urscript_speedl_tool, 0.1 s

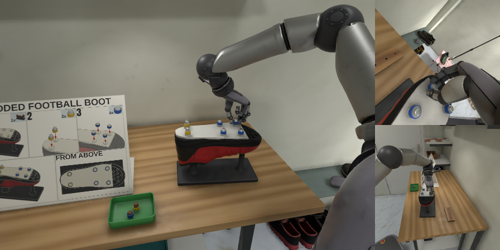R 152 326 653, 0 100 0, 99 0 16, 10, tips 12 28 104, 20 51 105, 5 51 105, -9 36 47. Base. Camera 510, 0 47 89, 100 0 0

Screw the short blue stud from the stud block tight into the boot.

speedl(in_tool([0.000, 0.000, 0.000, 0.00, 0.00, -0.51]), a=5)
rq_move(255)
set_thumb([-0.010, -0.060, 0.015])
set_index([0.005, 0.026, 0.006])
set_middle([0.000, 0.036, 0.011])
set_ring([0.000, 0.000, 0.000])
set_base([0.000, 0.000, 0.00])
